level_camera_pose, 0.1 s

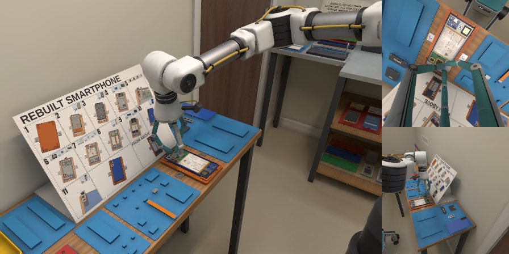R -43 563 730, 9 99 13, -57 16 -81, 9, tips 0 -6 196, 11 1 198, -14 5 199. Base. Camera 612, 1 54 84, 100 -1 0
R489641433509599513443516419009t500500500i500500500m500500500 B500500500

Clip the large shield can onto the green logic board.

R491641440511598515443519420000i489500497m511497496
